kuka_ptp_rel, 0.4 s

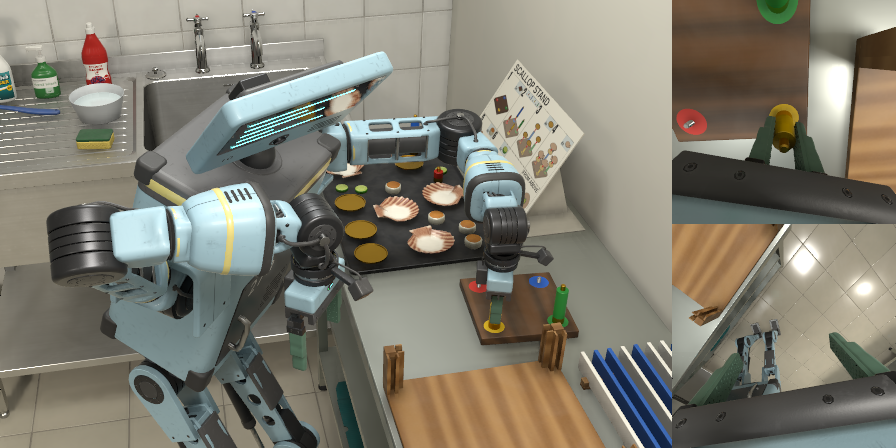R joints 13 134 32 124 137 -80 46, 333 -274 1190, 0 0 -100, 0 -100 0, 110. L joints 111 37 -95 98 90 -85 -105, 506 178 958, 0 0 -100, 25 -97 0, 23. Torso joints 455. Base. Camera 807 -1209 2092, -35 76 -55, 91 42 -1

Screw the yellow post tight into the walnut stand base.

L: PTP_REL {A1 -0.33, A2 -0.02, A3 0.43, A4 -0.06, A5 -0.19, A6 -0.28, A7 -31.70}
L: GRIP(13.2)
